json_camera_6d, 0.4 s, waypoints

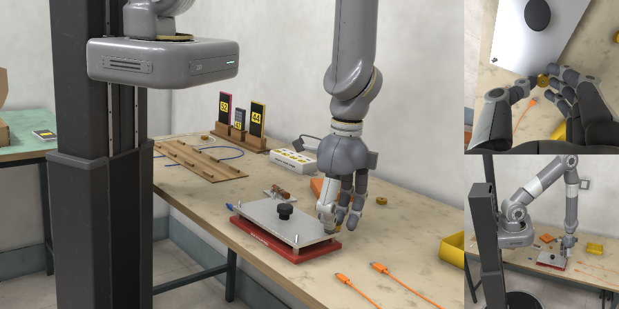R 204 129 948, -5 95 30, 54 -22 81, 22, tips 0 -21 175, 30 17 177, 0 24 179, -30 17 177. Base. Camera 458, 5 -95 -30
{"arm": {"position": [0.204, 0.129, 0.948], "rotation": [-0.837, -0.207, 0.506, 0.544, -0.223, 0.809], "gripper": 0.022, "thumb": [0.000, -0.021, 0.175], "index": [0.030, 0.017, 0.177], "middle": [0.000, 0.024, 0.179], "ring": [-0.030, 0.017, 0.177]}, "base": [0.000, 0.000, 0.000]}

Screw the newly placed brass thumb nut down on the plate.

{"arm": {"position": [0.203, 0.129, 0.949], "rotation": [-0.123, -0.297, 0.947, 0.991, 0.017, 0.134], "gripper": 0.007, "thumb": [0.000, -0.014, 0.173], "index": [0.030, 0.016, 0.177], "middle": [0.000, 0.015, 0.176], "ring": [-0.030, 0.016, 0.177]}, "base": [0.000, 0.000, 0.000]}
